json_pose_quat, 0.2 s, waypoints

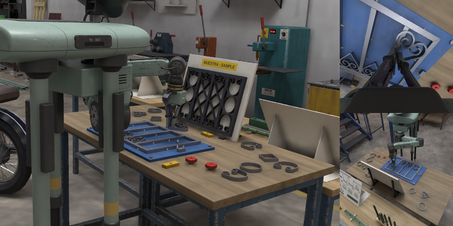R 628 56 926, 1 8 -100, 19 -98 -7, 3. Base. Camera -737 -1017 1359, 76 61 -22, 63 -78 4
{"arm": {"position": [0.628, 0.056, 0.926], "rotation": [0.038, -0.994, -0.098, -0.010], "gripper": 0.003}, "base": [0.000, 0.000, 0.000]}

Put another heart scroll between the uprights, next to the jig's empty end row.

{"arm": {"position": [0.645, 0.100, 0.916], "rotation": [0.042, -0.986, -0.162, -0.017], "gripper": 0.000}}
